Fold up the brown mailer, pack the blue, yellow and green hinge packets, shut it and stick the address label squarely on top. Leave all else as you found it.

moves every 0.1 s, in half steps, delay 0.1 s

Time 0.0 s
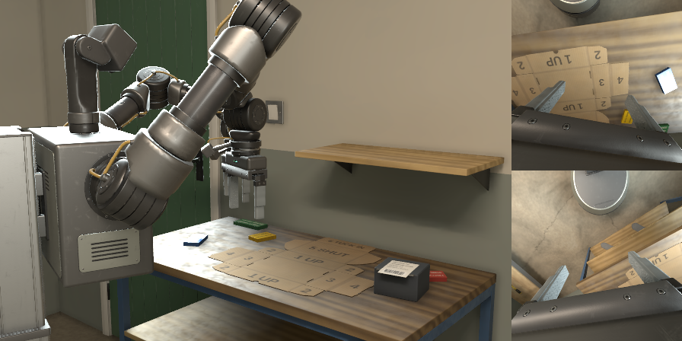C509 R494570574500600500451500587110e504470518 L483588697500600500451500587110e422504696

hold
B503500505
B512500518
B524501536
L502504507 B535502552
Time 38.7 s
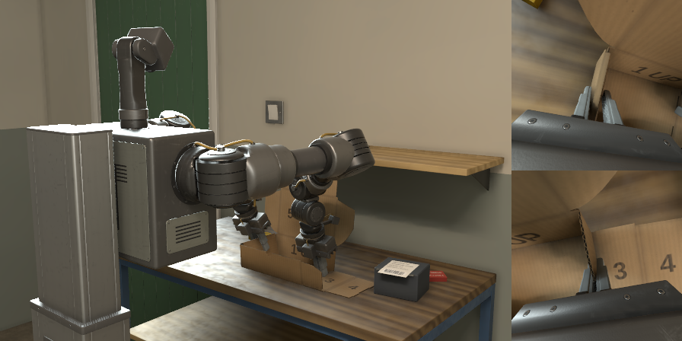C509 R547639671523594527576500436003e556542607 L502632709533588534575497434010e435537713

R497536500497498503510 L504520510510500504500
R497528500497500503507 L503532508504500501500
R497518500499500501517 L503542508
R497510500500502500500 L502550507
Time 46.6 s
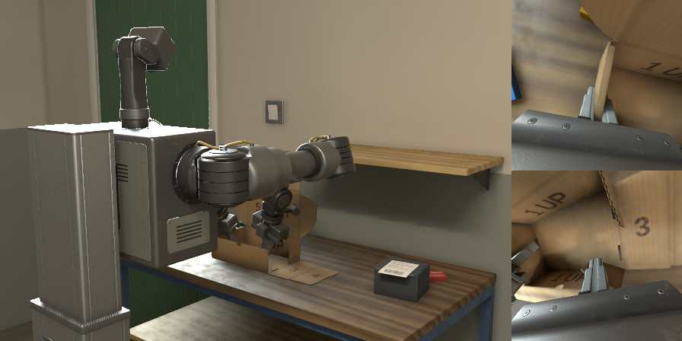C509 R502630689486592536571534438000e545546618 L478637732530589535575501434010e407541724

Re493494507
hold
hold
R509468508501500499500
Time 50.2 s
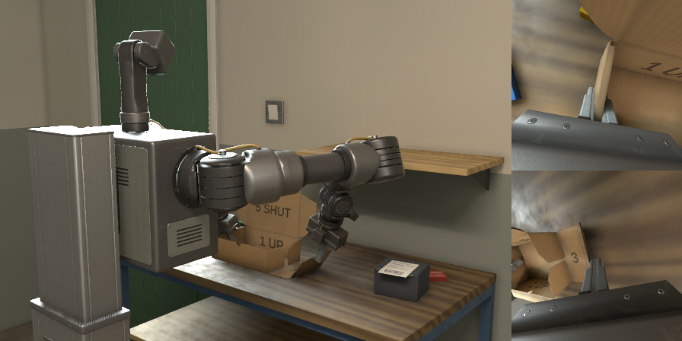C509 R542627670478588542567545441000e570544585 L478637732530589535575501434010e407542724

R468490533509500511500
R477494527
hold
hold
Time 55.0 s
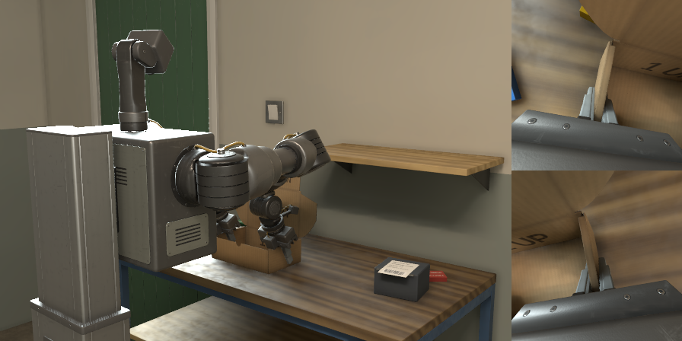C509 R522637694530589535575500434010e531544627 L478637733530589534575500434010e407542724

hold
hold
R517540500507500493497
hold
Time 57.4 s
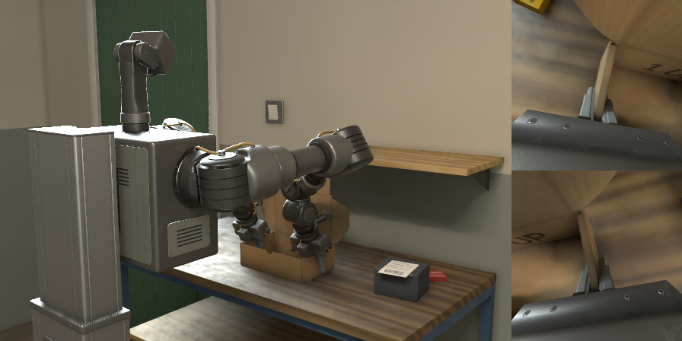C509 R546637672531588535575500433009e555539607 L503636711531588536575501433010e436543712

hold
hold
R506502500503498497514 L501506499501500499514
R506498500503498497531 L500502500501500499531
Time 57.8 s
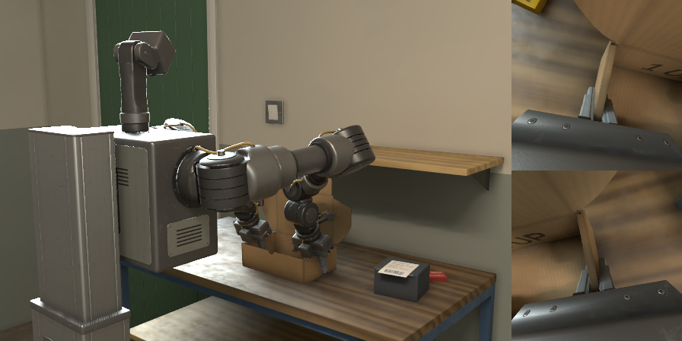C509 R547637671531588535575500434009e555539607 L503636711531588536575501433015e436543712

R506492500 L499498501
R501486499503498500528 L497488503500498497521
R501458499502498507500 L496460504491500497500
R504430496499500516508 L494430506484500499510
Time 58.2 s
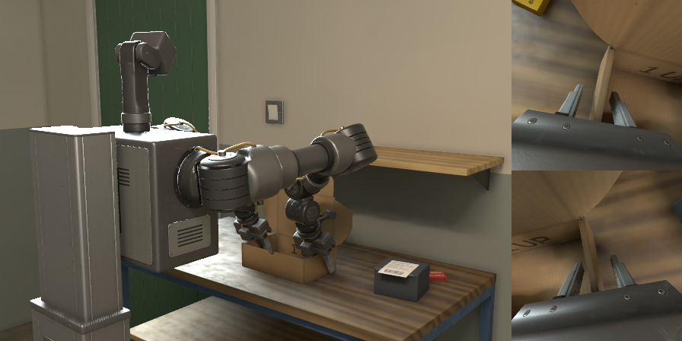C509 R548633671530588536575501434049e557536605 L503633712532589534575499434050e434541714

R507416493498500520500e522438457 L493416507480500500500
R512418487498498523482 L489420512479504502504
R530438465500498520500 L471444542483514506500
R550460442503498520464 L452476573487522510505e435480524
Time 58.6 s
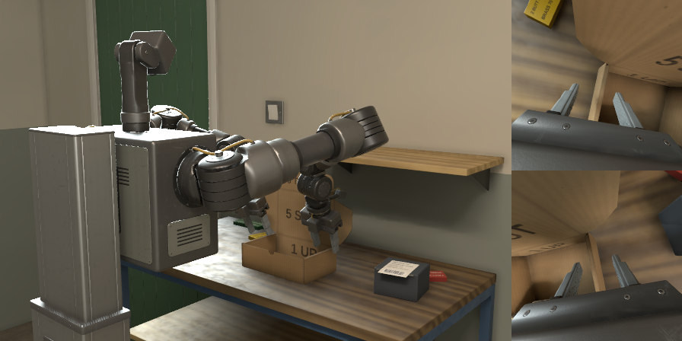C509 R551616668516592535575512435041e563525593 L499617716531593521572491431064e423531718

R564474428505498518500 L448498594492524511500e441492521
R566476425506500517473 L455504601496524510505e459496514
R565480424505500515500 L471510600500520508500e482508507
R561480428505498515500 L487516601502516504504e504514501
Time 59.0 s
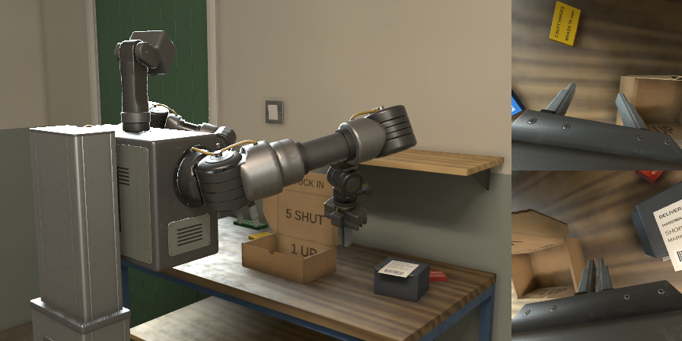C509 R564611652505592539573523436000e573525569 L490617736527596512560493420074e414530721

R539488454 L505526599504512501500
R515496484502500504500 L522530599508506497500
R500500503 L540534597511500494500
L550540592513496493500
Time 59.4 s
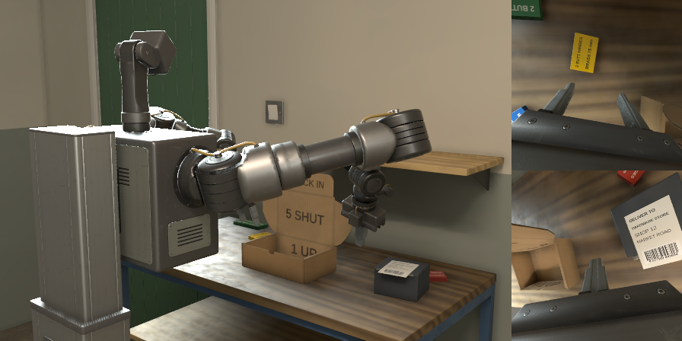C509 R569609647500591540572528437000e575526560 L495624760529594516556496417078e422537719

L558538578515494493500
L555532558515492493503
L536518532511494494500
hold
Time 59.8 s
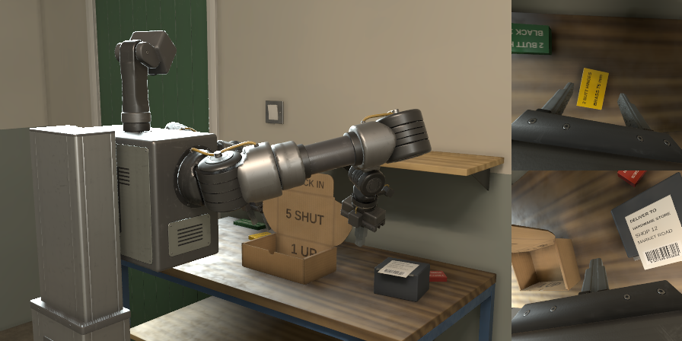C509 R569609646500591540572528437000e575526560 L504629770532592524559500419081e436548712

L501500501501498499500
hold
hold
hold
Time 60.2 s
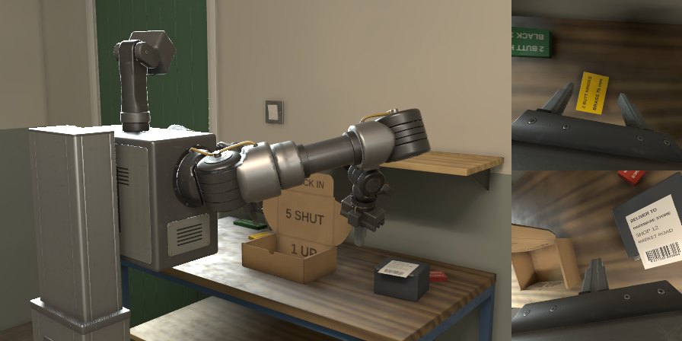C509 R569609647500591540572528437000e575526560 L504629770532591524560500420081e437548712

hold
hold
R499498499 L496498499
R499498499 L496496496
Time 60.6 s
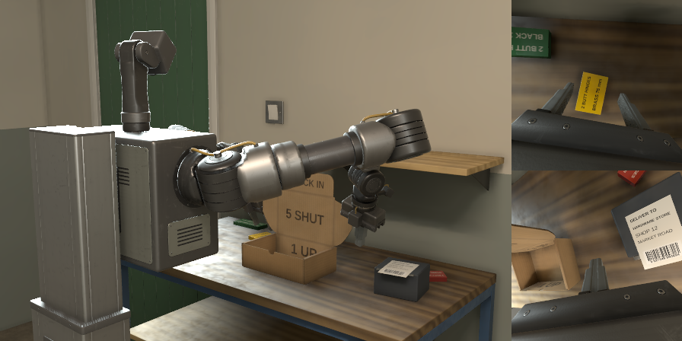C509 R569609646500592540572528437000e575526560 L504629770532591525560500420081e436548712

R499498499
hold
hold
L500504500
L496524504
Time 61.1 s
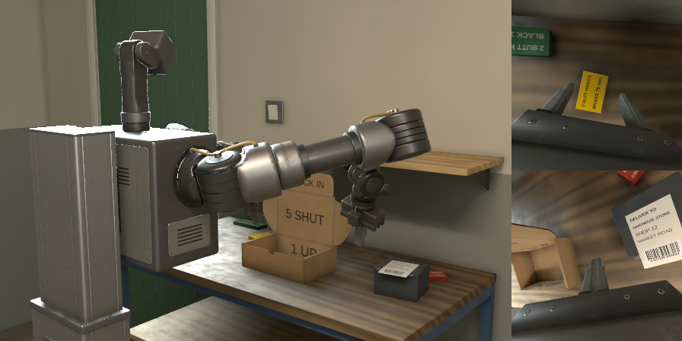C509 R569609646500591540572528437000e575525560 L504629769532591524560500420081e435548713

L493542507
L496544504
L499534501500500500487
L499522499
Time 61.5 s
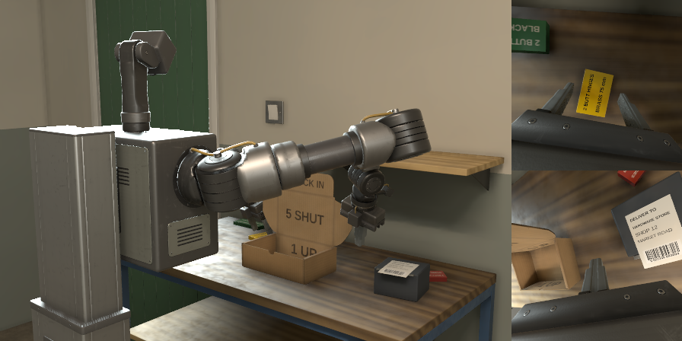C509 R569609646500592540572528437000e575525560 L503636770532591524560500420081e437554711

L499514499500500500467
L500506500
L500504500
hold
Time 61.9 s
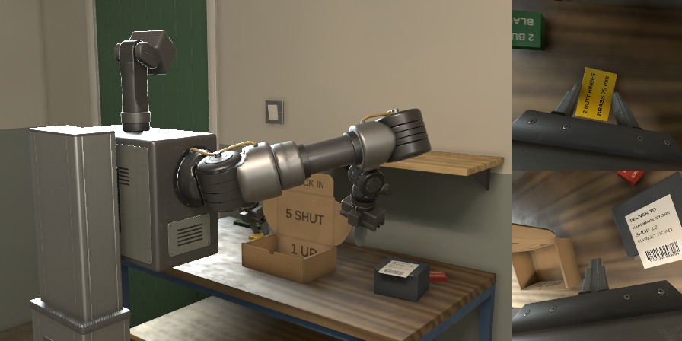C509 R569609646500591540572528437000e575525560 L503639770532591524560500420056e437556711

hold
L499474499
L493448493499500501504
L465432472494500506500
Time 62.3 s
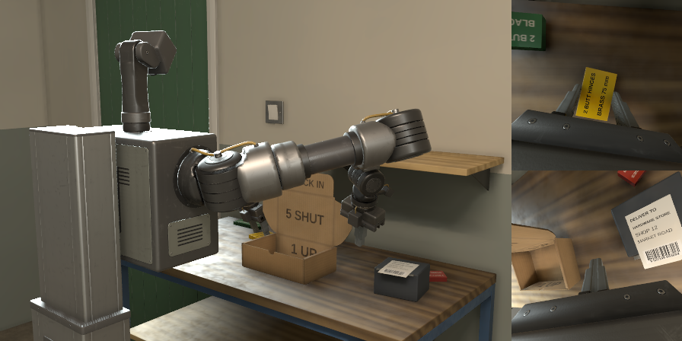C509 R569609647500592540572528437000e575525560 L502634770532592524560500420055e435551713

L438434443492498511500
L426440424489498514500
L430448411488498516500
L444452399490496516500e451440511
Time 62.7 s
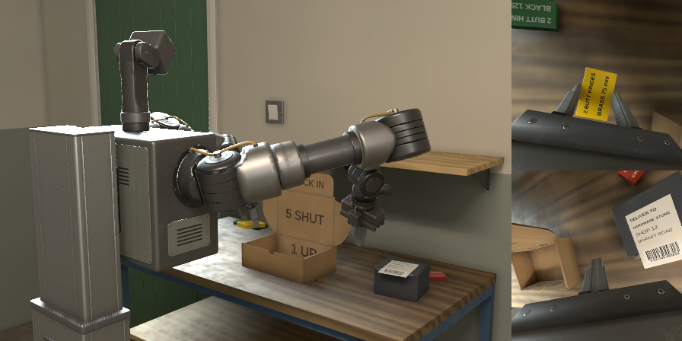C509 R569609646500591540572528437000e575525560 L489622755523595518561500420055e419535720

L461456393493494513500e470446502
L482464389495492509500e490458496
L502472388497492506500
L525480393500492503500
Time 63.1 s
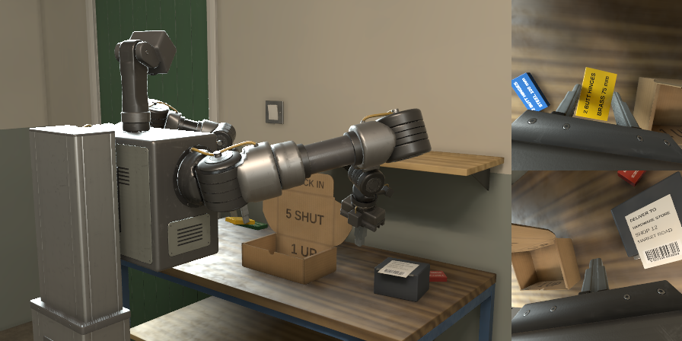C509 R569609646500591540572528437000e575525560 L485614730516597517565503424055e416526719

L543486397501492499500
L557494400504492496500
L567498407506492494500
L573502415505492491500
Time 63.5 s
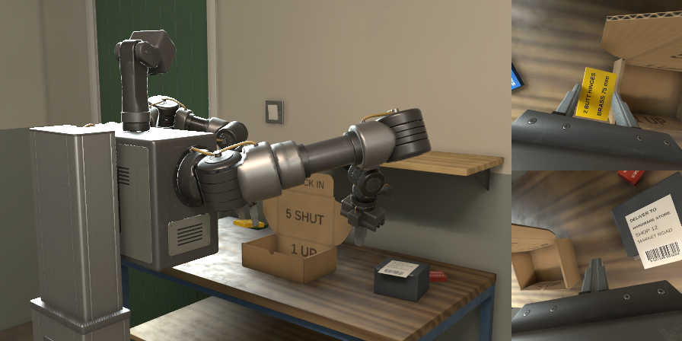C509 R569609646500592540572528437000e575525560 L496613712518596520569503428055e429525714

L573506426507492490500e577502455
L578508431508494489500
L583508430508494489500
L586510430508494489500
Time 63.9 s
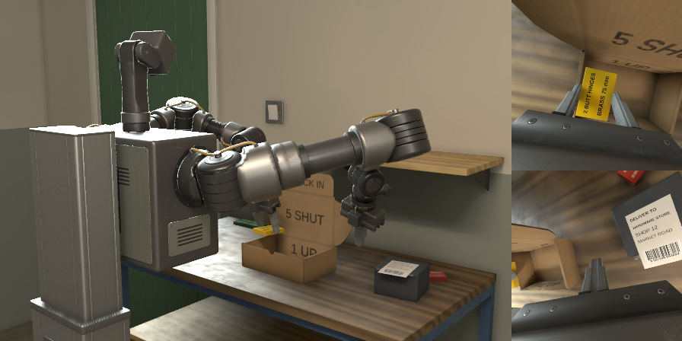C509 R569609646500592540572528437000e575525560 L512614697523594526573501431055e445527703

L586510433507494490500
L578508436
L567506442503500497500
L540504464501500499500
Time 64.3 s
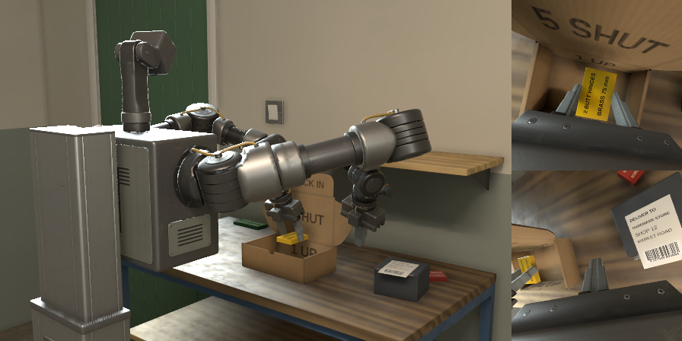C509 R569609646500591540572528437000e575525560 L529616684526592530575500434055e461531689

hold
hold
hold
hold
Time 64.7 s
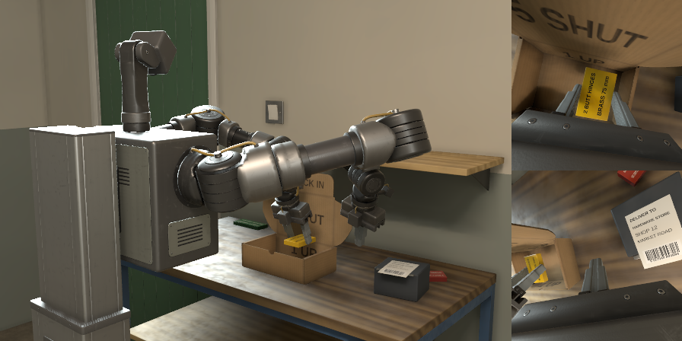C509 R569609647500592540572528437000e575525560 L530617682527591530575500434055e462531687

L500538500
L500576500
L499592504e508556497
L499584504
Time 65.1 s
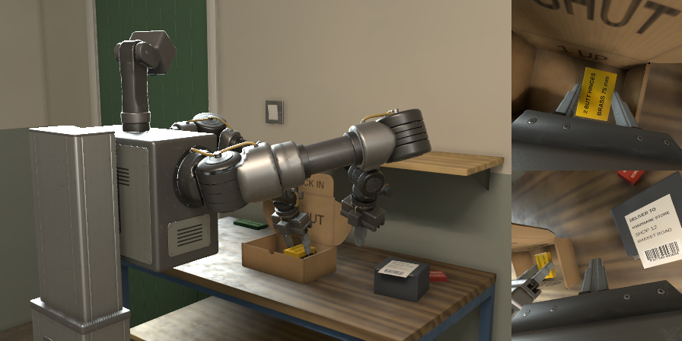C509 R569609646500591540572528437000e575525560 L531629683526591531575501434055e464540686

L499562501
L499536499501500499512
L500514500
hold
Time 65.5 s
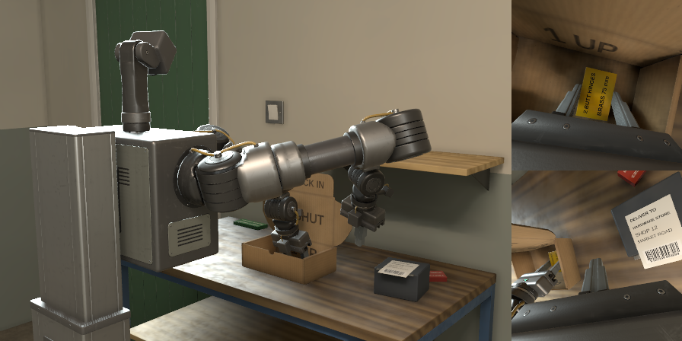C509 R569609646500591540572528437000e575525560 L531638683527591531575500434062e464546686

hold
L500498500
L499490499
L499476499
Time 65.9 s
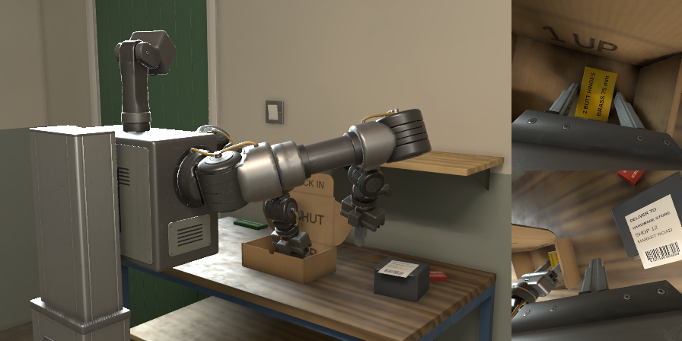C509 R569609646500591540572528437000e575526560 L531638683527591531575500434067e464546686

L500442500
L497410503
L486406512499500501500
L472424523499498501500
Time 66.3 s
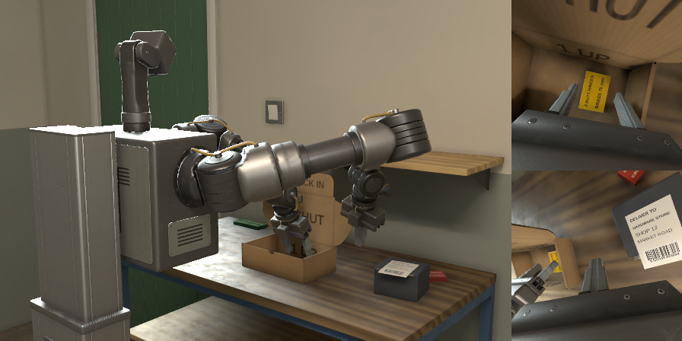C509 R569609646500591540572528437000e575525560 L529623684527591531575500434067e462535688

L454454539497498503500
L440480554496496502503
L429492565496496502500
L421496568497496503505e429484562
